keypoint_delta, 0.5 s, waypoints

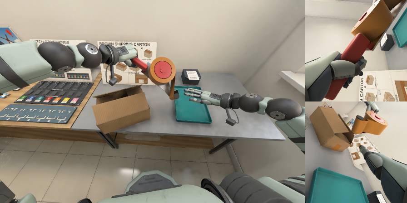R 216 400 323, -33 91 25, -72 -42 55, 24, tips 46 87 63, 22 118 85, 3 129 86, -15 122 82. L -84 231 442, 9 72 69, -84 43 -34, 0, tips 43 -52 85, 16 -33 98, 4 -22 68, -6 -19 66. Base. Head -7 49. Camera 529, 0 76 65, 100 0 0

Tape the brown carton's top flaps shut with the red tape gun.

R500546500503502498497498502t500500500i501503496m500500500r500500500 L499546501498502496506498500t498490492i501501499m500501494r500500496 B500500500 E500500
